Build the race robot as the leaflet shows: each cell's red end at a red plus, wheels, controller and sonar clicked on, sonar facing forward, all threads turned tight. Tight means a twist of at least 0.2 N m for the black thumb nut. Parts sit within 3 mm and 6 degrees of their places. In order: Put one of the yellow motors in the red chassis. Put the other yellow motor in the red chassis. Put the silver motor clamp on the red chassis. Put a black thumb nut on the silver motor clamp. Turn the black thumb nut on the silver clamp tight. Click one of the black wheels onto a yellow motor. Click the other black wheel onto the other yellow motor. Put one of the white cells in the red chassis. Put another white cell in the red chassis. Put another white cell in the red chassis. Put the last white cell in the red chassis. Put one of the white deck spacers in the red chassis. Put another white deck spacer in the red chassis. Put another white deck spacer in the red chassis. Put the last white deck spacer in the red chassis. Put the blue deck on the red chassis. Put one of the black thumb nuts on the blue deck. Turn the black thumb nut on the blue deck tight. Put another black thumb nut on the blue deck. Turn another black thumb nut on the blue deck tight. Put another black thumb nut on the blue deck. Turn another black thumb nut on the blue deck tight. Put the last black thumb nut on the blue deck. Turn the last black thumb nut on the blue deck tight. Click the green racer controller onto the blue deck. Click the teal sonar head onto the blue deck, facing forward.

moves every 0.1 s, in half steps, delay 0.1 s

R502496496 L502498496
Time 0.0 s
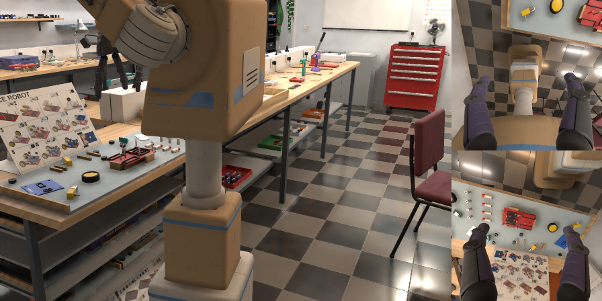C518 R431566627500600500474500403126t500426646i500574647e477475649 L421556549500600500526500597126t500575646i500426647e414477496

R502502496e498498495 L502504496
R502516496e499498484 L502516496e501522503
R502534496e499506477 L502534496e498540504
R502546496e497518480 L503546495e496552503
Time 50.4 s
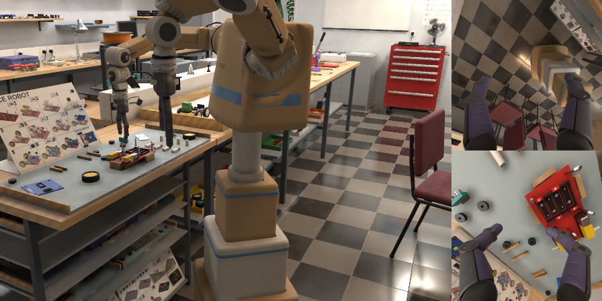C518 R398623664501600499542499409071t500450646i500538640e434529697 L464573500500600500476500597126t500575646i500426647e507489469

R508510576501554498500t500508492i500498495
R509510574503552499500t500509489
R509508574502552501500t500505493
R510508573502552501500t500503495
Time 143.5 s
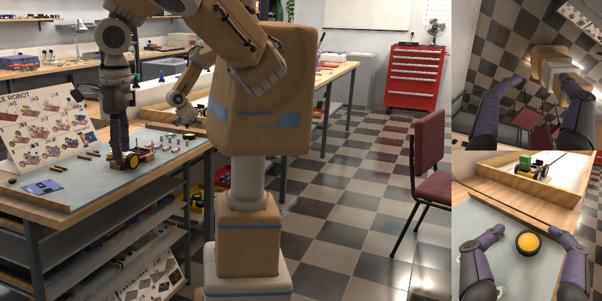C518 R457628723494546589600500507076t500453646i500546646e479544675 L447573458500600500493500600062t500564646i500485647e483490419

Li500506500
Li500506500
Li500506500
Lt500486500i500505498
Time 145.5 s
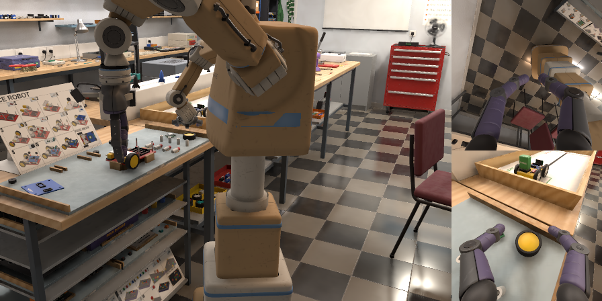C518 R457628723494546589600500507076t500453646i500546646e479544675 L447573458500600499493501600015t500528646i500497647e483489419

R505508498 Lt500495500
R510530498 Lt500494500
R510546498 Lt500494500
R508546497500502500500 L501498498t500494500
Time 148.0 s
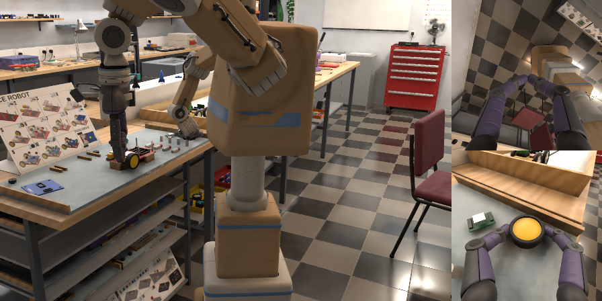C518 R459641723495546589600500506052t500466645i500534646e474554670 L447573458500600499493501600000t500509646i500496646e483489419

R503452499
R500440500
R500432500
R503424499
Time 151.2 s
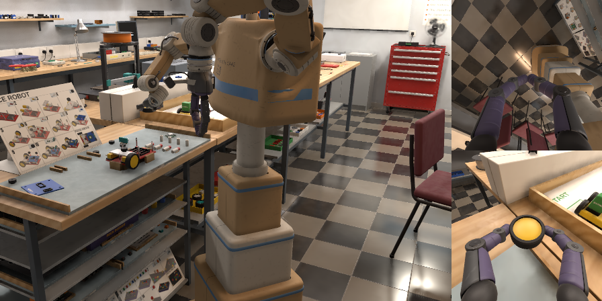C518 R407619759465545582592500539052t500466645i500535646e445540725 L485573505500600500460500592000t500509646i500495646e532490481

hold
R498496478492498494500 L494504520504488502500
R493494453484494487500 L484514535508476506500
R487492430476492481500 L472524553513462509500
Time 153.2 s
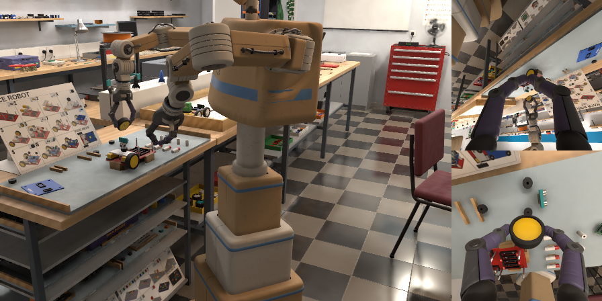C518 R392618685494600498562505578052t500466645i500535646e436530718 L448602573465580548411487456000t500509646i500495646e493521492

R482494412463482488500 L458536582542456488500
R485496416464482491500 L459534580543458486500
R484496413462482491500 L459536580544460484500
R484496413462484491500 L456536581545462483500
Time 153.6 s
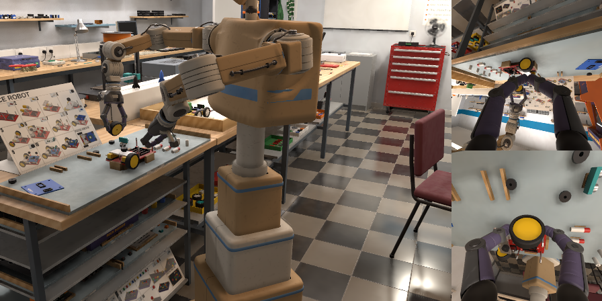C518 R388617666504596473553521582052t500466645i500535646e431530711 L438609591457569558428513431000t500509646i500495646e487539499

R483498415463484492500 L457536579543464482500
R483498415463484494500 L461534576543466482500e500582561
R484498417462484496500 L463532571540470483500
R489496429468488497500 L471526557534476486500
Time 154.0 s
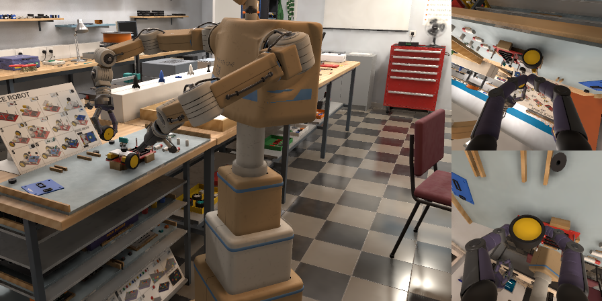C518 R384617649514585450545539580052t500466645i500535646e425534701 L429616607451557566450543425000t500509646i500495646e486557510

R492496446477492497500 L481516542525482491500
R498496470487496500500 L493506519513490496500
hold
hold
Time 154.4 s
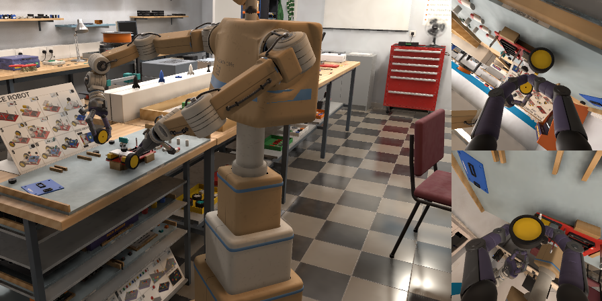C518 R382617639519577439541550576052t500466645i500535646e422538692 L425620615448551569461557428000t500509646i500495646e488566519

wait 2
L501498498
hold
R506496501
hold
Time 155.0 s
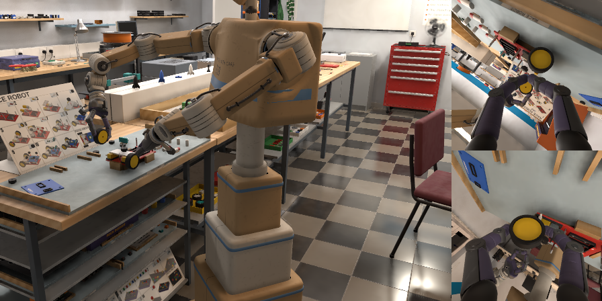C518 R382617639518577439541550576052t500466645i500535646e422538693 L425620614447550568461557428000t500509646i500495646e488567519

hold
hold
R505498498
hold
R505496498
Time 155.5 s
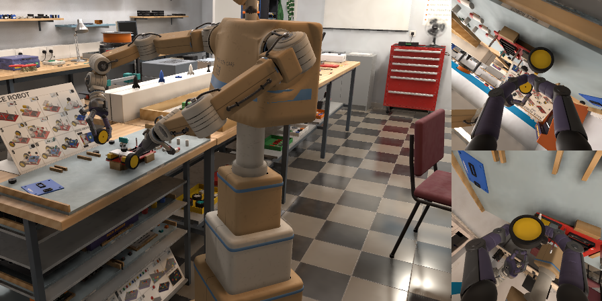C518 R383617639518577439541550576052t500466645i500535646e422538693 L425620614447550568461557428000t500509646i500495646e488567519

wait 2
R505518498
R506542497
R507560495501500498500
R505560496
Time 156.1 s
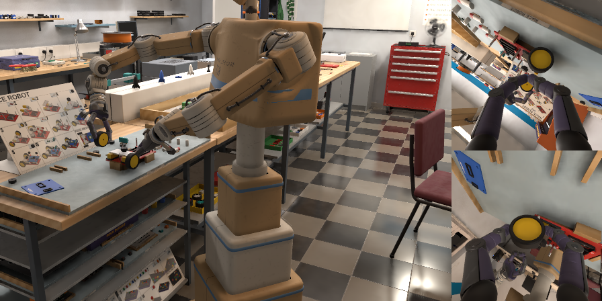C518 R383621639519577439541550576052t500466645i500535646e422541691 L425620614447550568461557428000t500509646i500495646e488567519

R505548496
R505532498
R508522497
R509514496
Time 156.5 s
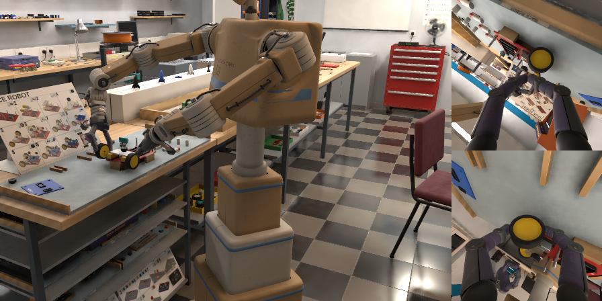C518 R383632638519577439542550576052t500466645i500535646e422548685 L425620614447550568461557428000t500509646i500495646e488567519

R512506495
R513498493
R514496494
R514496494
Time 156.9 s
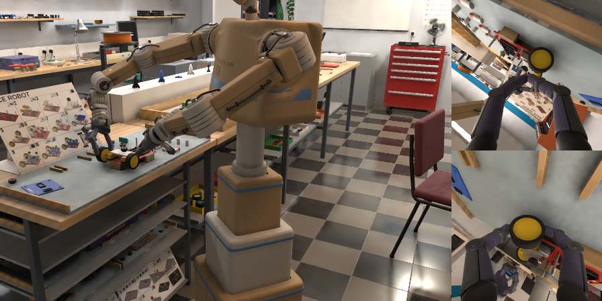C518 R384635638519577439542550576052t500466645i500535646e422549685 L425620614447550568461557428000t500509646i500495646e488567519

hold
R508494497
hold
hold
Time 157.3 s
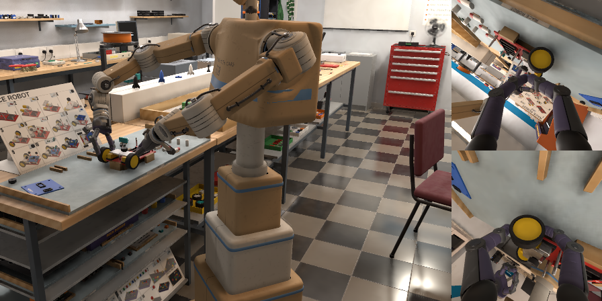C518 R385635637519577439542550576052t500466645i500535646e423549687 L425620614447550568461557428000t500509646i500495646e488567519

hold
Lt500498499
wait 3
R508496497
hold
R508496497
hold
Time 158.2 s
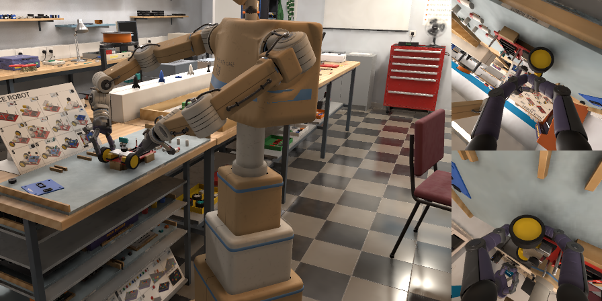C518 R386635637519577439542550576052t500466645i500535646e423549687 L425620614447550568461557428000t500509645i500495646e488567519

R507496499
hold
L503500499
L502516501
L501536503
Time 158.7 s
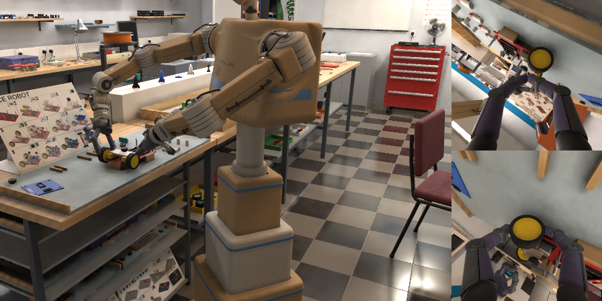C518 R386635637519577439542550576052t500466645i500535646e423549688 L425620615447550568461557428000t500509645i500495646e488567519

L498550504
L497552505i500503499
L495542504
L495528504
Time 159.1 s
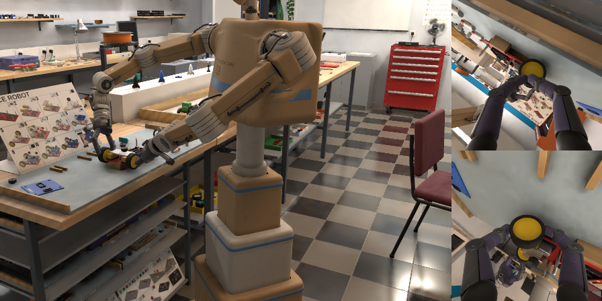C518 R386635637519577439542550576052t500466645i500535646e423549688 L424631616448550569461557428000t500509645i500495646e490571524

L491518504
L490512506
hold
hold
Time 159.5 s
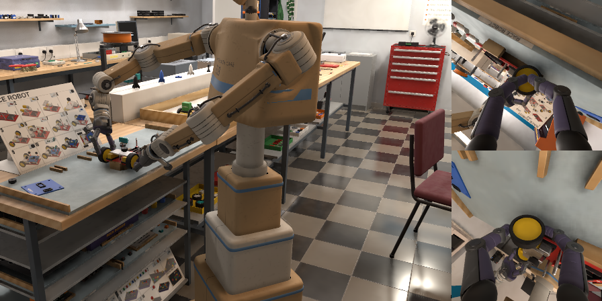C518 R386635637519577439542550576052t500466645i500535646e423549688 L421635617447550569461557428000t500509645i500495646e490574528

L503496499
hold
R505496498
R508496497 L499496502
R512496495 L496496503
R514496494 L494496503
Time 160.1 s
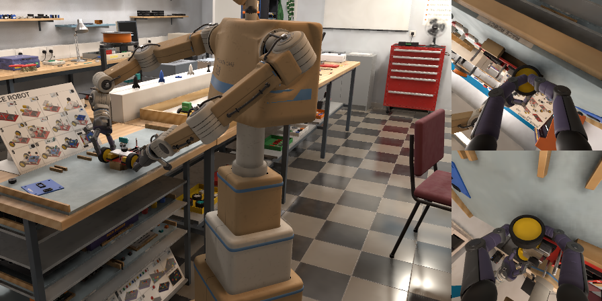C518 R386635637519577439542550576052t500466645i500535646e423549688 L421635617447551568461557428000t500509645i500495646e490574529

R518496491 L490496506t500485493i500521489
R521496490 L487496507t500474484i500536473
R522498489 L485494508502498501500t500468478i500543463
R522498489499498497500 L485492508
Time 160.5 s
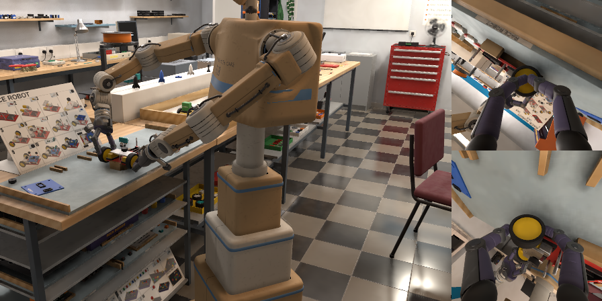C518 R386634636518578439541550576052t500466645i500535646e423548690 L421635617448551568461557428000t500508645i500497645e489573530

Li500542465
hold
Lt500469480
hold
L491490509
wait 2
R518500491 L495490506
R514500494 L501490503
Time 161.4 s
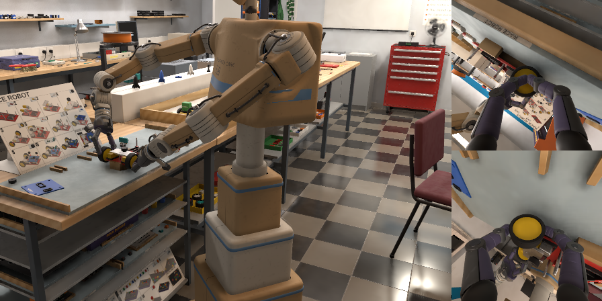C518 R387634636517578439541550576052t500466645i500535646e423548691 L420636617448551568462557427000t500507644i500497644e489573531

R509500496 L504490500
R504498500 L508492497
R501496503 L512494495i500543464
R498496504 L515496492t500469479
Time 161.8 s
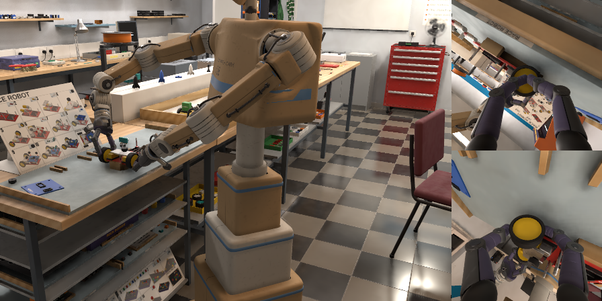C518 R387635636519577439541550576052t500466645i500535646e423549689 L421635617447551568462557428000t500506644i500497645e490574530

hold
R502494501 L506498497
hold
R502496501
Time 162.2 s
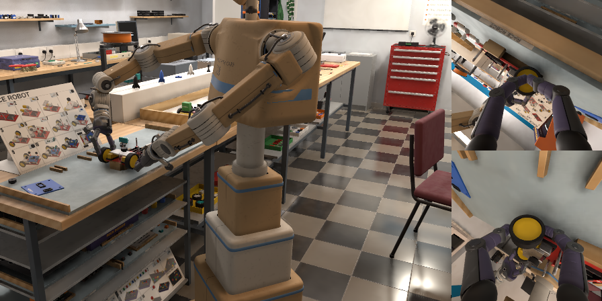C518 R386635637519577439542550576052t500466645i500535646e423549687 L422635616447550568461557428000t500506644i500497645e491574528

hold
Lt500472481i500541467
Lt500478486i500534475
Lt500484490i500526483
Lt500490494i500518490
Lt500497498i500508496
Lt500501500i500500499
Rt500530490i500456482 Lt500501500i500499500
Rt500512498i500482497 Lt500504500i500495501
Rt500499500i500501500 Lt500512501i500486502
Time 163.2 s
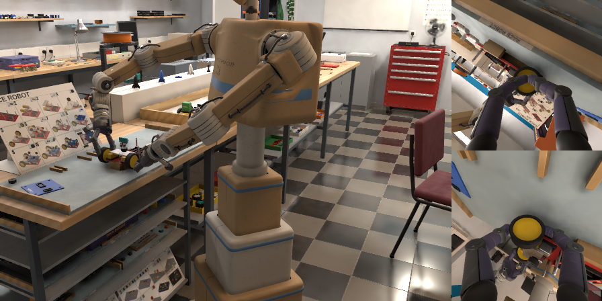C518 R386635637519577439542550576052t500466645i500535646e423549687 L422635616447550568461558428000t500509645i500495645e491574528

Rt500497500i500503500 Lt500516501i500480502
Rt500495500i500504500
Rt500490500i500509500 Li500490500
Rt500491500i500508500 Lt500501500
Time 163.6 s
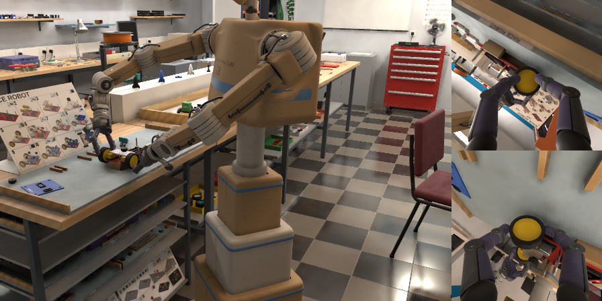C518 R386635637519577439542550576059t500462645i500538646e423549687 L422635616447550568461558428029t500524646i500479647e491574528

Rt500494500i500505500
Lt500499500i500500499
Lt500499500i500501500
R504494500 L505496498t500499500i500501500
R503486506 L514488494e495490488
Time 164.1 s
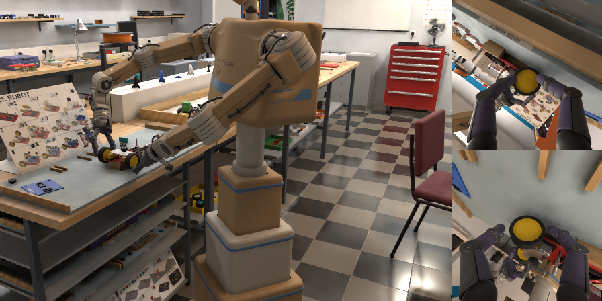C518 R386635637519577439541550576074t500454645i500545646e423549687 L422635616447550568461558428033t500525646i500476647e491574528

R500476513 L524476488t500499500i500501500
R497466523 L525448486
R497458528 L521424490
R499448533 L516404490
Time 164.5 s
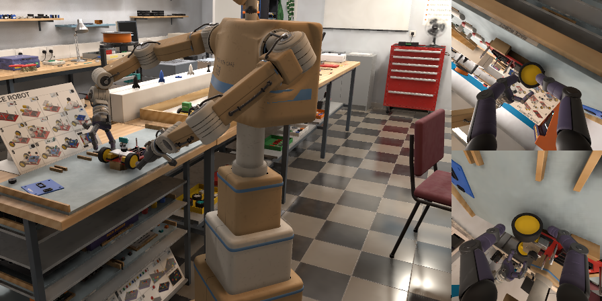C518 R384630640519577439541550576074t500454645i500545646e422546689 L426628614447550568462557428031t500524646i500477647e490572522

R500444534 L518396487
R509448525 L526402466496502495500
R516458513 L536414444488502492500e487422442
R514474503 L543436425481502488500e493416440
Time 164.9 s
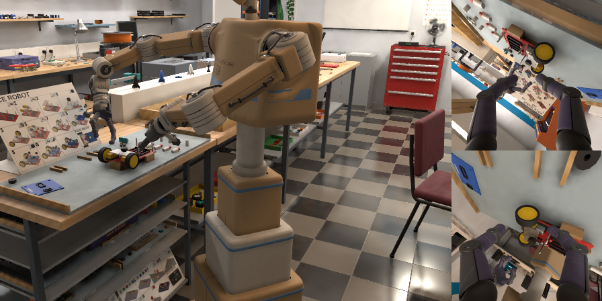C518 R384620647519577439541550576074t500454645i500545646e423540696 L431609609448553567462556426031t500524646i500477647e488562512

L547454414479502485500e501414442
L549464406477502484500
L548466408477502484500
L549464406477502484500
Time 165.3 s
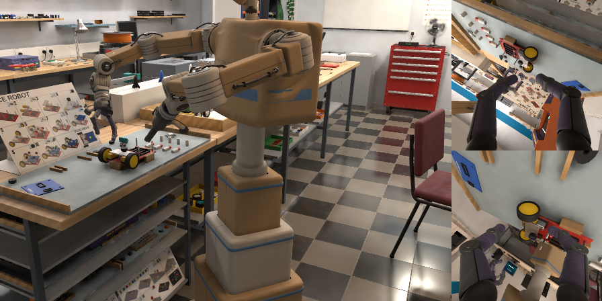C518 R385619647519577439541550576074t500454645i500545646e424538698 L440600592454566559467548419031t500524646i500477647e489546499

L551464405478502482500
L550466407478502482500
Re497502492 L550466404478502482500e534422464
L549466406477502484500
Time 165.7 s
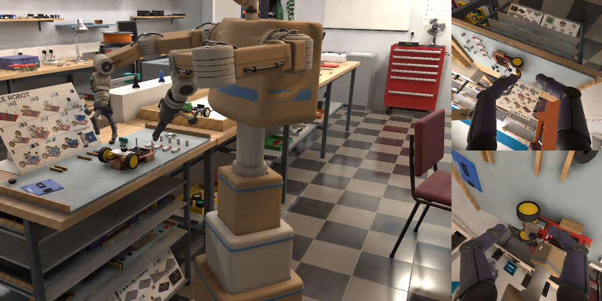C518 R385619647519577439541550576074t500454645i500545646e424538698 L450594572462579548471539413031t500524646i500477647e495531489

L549466406477504484500
L551466405476504481500
L550466407478502482500
L548466408478502482500
